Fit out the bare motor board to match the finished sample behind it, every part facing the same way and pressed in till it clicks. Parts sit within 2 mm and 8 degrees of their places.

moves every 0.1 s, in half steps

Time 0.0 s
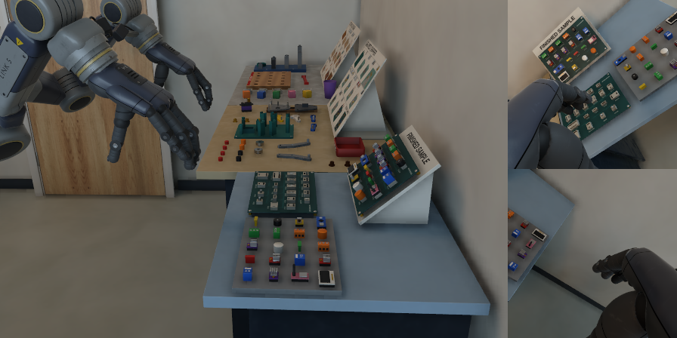C522 R463563423500600500599500489096t515488623i521606624m504606625r487607622l472604602e389561456 L457572526499600500401499511096t515512623i521394624m504394625r487393622l472396602e383570565

R497498497 L497498497
B503501500
B512504500
B524507500
R507504501 B535510500
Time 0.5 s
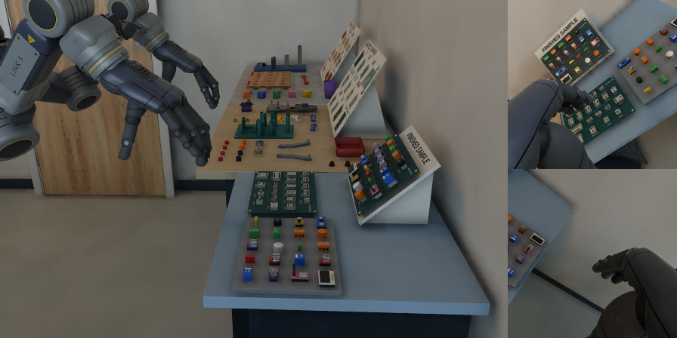C522 R469562424500600500599500489096t515488623i521606624m504606625r487607622l472604602e394561456 L463571527500600500401500511096t515512623i521394624m504394625r487393622l472396602e389570566

B543512500
B548514500
B550515500
B550515500
B547514500
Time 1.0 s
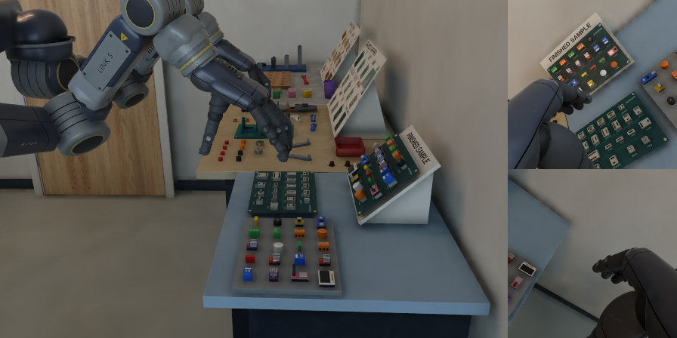C522 R498563430500600500599500489096t515488623i521606624m504606625r487607622l472604602e421561461 L493572532499600500401499511096t515512623i521394624m504394625r487393622l472396602e416570571

B541512499
B533510499
B522507500
B510503500
hold
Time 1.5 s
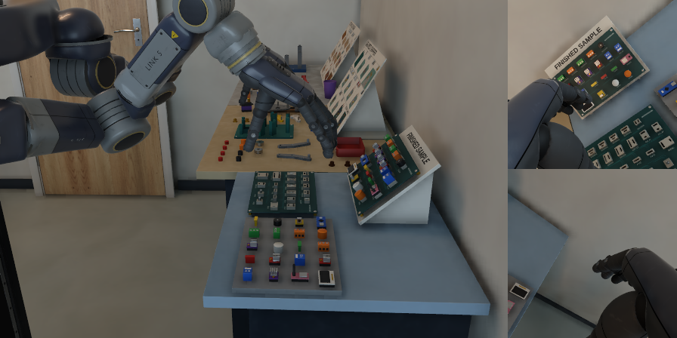C522 R512563432499600500599501489096t515488623i521606624m504606625r487607622l472604602e437561464 L506572535499600500401499511096t515512623i521394624m504394625r487393622l472396602e432570574

hold
hold
hold
hold
hold
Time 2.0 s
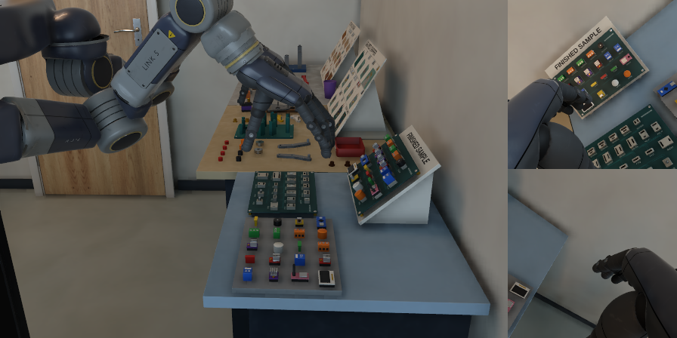C522 R511563432499600500599501489096t515488623i521606624m504606625r487607622l472604602e437561464 L506572535499600500401499511096t515512623i521394624m504394625r487393622l472396602e432570573

hold
hold
hold
hold
Lm500503500
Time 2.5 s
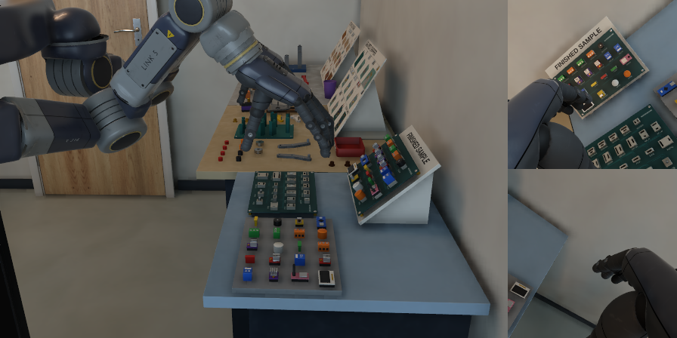C522 R511563432500600500599500489096t515488623i521606624m504606625r487607622l472604602e437561464 L506572535499600500401499511096t515512623i521394624m504394625r487393622l472396602e432570573

Li498500500m500520498r500513502l500503502
Li496500500m500547483r500540494l502524507
Li495500500m502555459r502561468l506556494
Lm502539454r503551450l507561465
Li498500500m502515468r502524457l504537454
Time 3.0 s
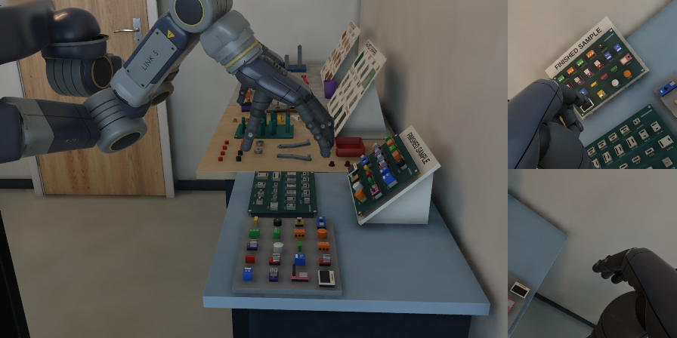C522 R511563432500600500599500489096t515488623i521606624m504606625r487607622l472604602e437561464 L506572535499600500401499511072t515512623i516396624m506455582r490459582l478460584e432570573

Lr501505479l501509465
Lm500500496r500500494l500500488
Lt500499500i500502500r500499494l501499495
R489498485500502500500 L503496500t500490501i500510501
R476498467500506500500 L509494505500498503500t500487501i500513501
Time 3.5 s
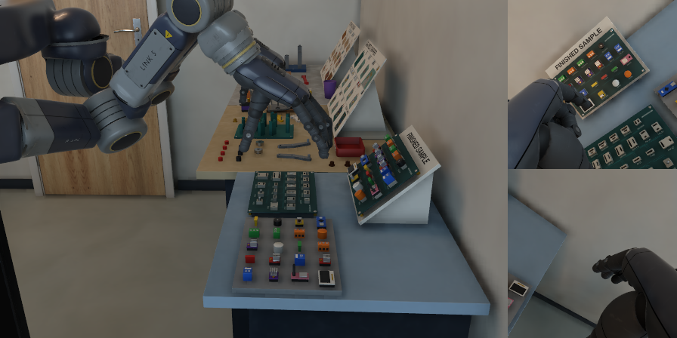C522 R509563430500600500599500488096t515488623i521606624m504606625r487607622l472604602e437561464 L507572535499600500401499511062t515506624i516402625m506456574r490460566l479461560e432570573

R461500447500508500500 L518492510499496504500t500485501i500515501
R451500430500510500500e503496500 L527490512498496506500t500487500i500513500
R448500422500514500500e496476507 L530488514498496506500t500494500i500506500
R445500422500514500500e503474503 L527488515500496506500t500494500i500504500
R444498424500512500500e506468502 L527488515500494506500t500494500i500505500
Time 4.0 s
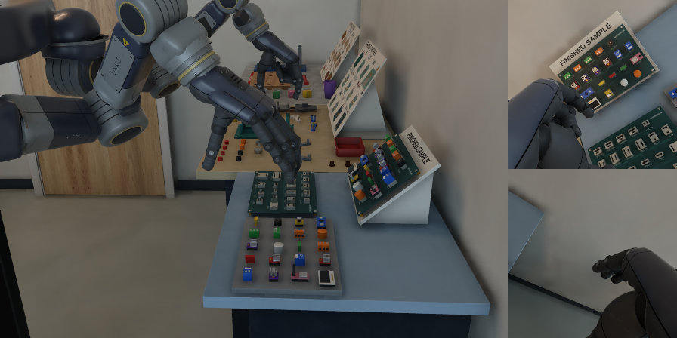C522 R496563410500600500597500477096t515488623i521606624m504606625r487607622l472604602e438559464 L514569539493600498400493507040t515491624i516416625m506456574r490460566l479461560e438564573

R445498422500512500500e511462499 L528488516498494506500t500499500i500501500
R445500422499514502500e521472491 L528488516498496506500t500496500i500505500
R446500421499514502500e534476479 L528488513499496504500t499500500i500499500
R448498422500512500500e536470478 L528488513500496506500
R445500422500512500500e528446479 L528490516500494506500t500501500
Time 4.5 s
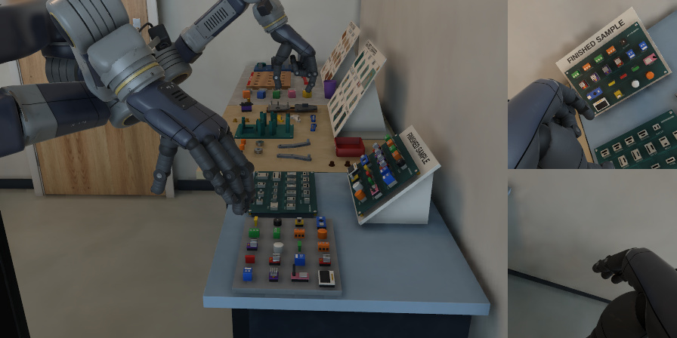C522 R482563389501600500594500465096t515488623i521606624m504606625r487607622l472604602e445549461 L523566544486599496401487503036t514488624i516418625m506456574r490460566l479461560e445558571

R445500422499514502500e532446472 L528490516498494506500
R446498424499514502500e542456459 L527488515498496506500
R456500437499510502500 L522490511499496504500
R469500456500506500500 L515492507
R481500476500504500500 L506494505
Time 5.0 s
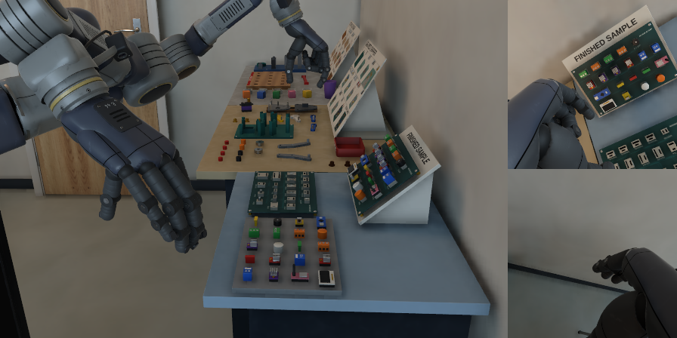C522 R471563373500600500590500456096t515488623i521606624m504606625r487607622l472604602e454537452 L529564547482598494402482499037t515489624i516418625m506456574r490460566l479461560e450553569

hold
R496498499 L496498499500500500500
hold
hold
R498500496
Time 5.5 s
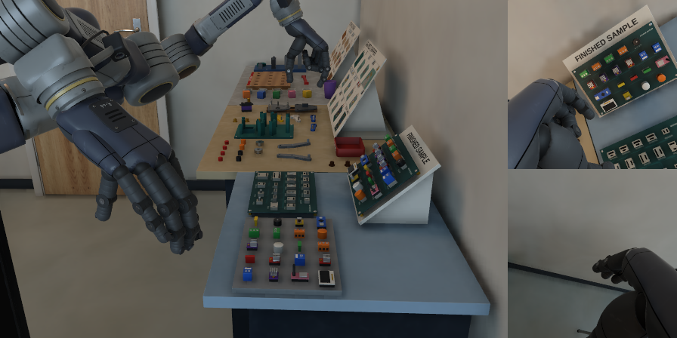C522 R470563373500600500590500456096t515488623i521606624m504606625r487607622l472604602e455537451 L529564548482598494402482499037t515489624i516418625m506456574r490460566l479461560e451553569

hold
L497496495
hold
hold
L490502478503508500500t500498500i499502500
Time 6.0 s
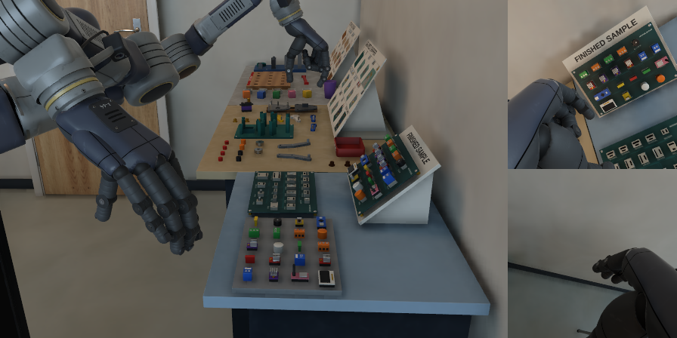C522 R470563373500600500590500456096t515488623i521606624m504606625r487607622l472604602e455537451 L529564547482598494402482499037t515489624i516418625m506456574r490460566l479461560e451553569

L481506458503516500500t500490500i499510500
L475510437503524500500t500488500i500512500
L471512423504530501500t500497500i500504500e508512494
L467516418506532502500t501490498i501510498m500500499r500500499l500500499e508510494
L466516416504534501500t500499500i500503500m501500500r500501500l500499500
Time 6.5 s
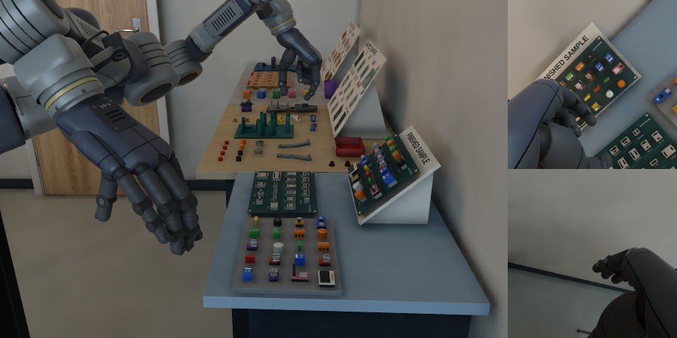C522 R470563373500600500590500456096t515488623i521606624m504606625r487607622l472604602e455537451 L521568528482598504405481525018t515477624i516431624m506456574r490460566l479461559e452556568

L466514416504534501500t500497500r500501500l500500501
L467514418504532501500t500493499i501507499r500500499l501500500
L467514418504532501500t502477494i503522493m500500497r500500497l500500497
L467514418504534501500t500496499i500504499m499500500r500499500l500500499e523506482
L464516418504534501500t499508502i498491503l500500501e525500479
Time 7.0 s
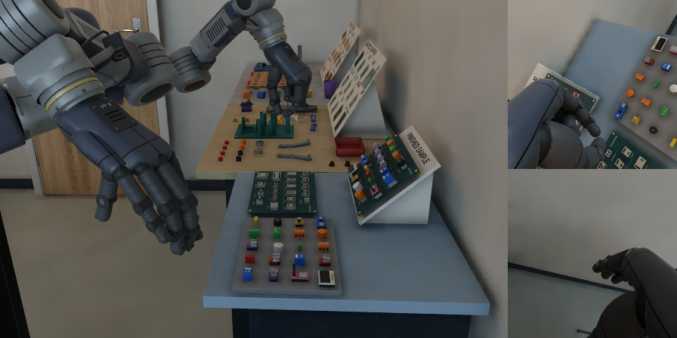C522 R470563373500600500590500456096t515488623i521606624m504606625r487607622l472604602e455537451 L513572506484598514418479553000t516465622i517442622m506456573r490460565l479461558e458559563

L466514422504532501500i498485504r500500502
L475510440502524501500m500500501r500500501
L482508459502514501500
L491504479500508500500
L497498495
